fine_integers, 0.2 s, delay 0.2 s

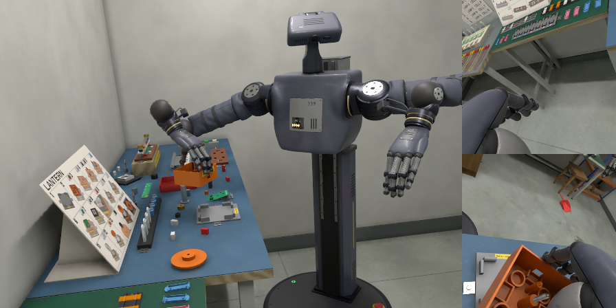R 424 -262 164, 0 -1 -100, -10 99 -1, 96, tips 14 -13 123, 21 104 124, 4 103 125, -13 104 122, -28 96 106. L 420 391 194, 0 1 -100, -99 17 0, 96, tips 15 12 123, 21 -106 124, 4 -106 125, -13 -107 122, -28 -104 102. Base. Camera 1399 632 555, -77 -58 -26, -58 81 -9
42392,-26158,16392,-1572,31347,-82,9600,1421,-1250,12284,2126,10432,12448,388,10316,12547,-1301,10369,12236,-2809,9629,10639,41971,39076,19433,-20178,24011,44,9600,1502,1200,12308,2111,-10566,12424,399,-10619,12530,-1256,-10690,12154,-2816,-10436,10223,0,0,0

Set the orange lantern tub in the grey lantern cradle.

41550,-20477,11263,-9129,30064,43,8655,1510,2948,12683,2081,8038,12821,369,9040,12609,-1323,9976,12331,-2808,9633,10637,41969,39100,19441,-20180,24019,36,9600,1501,1199,12308,2112,-10566,12424,399,-10619,12530,-1257,-10690,12154,-2816,-10436,10223,1,-1,-3
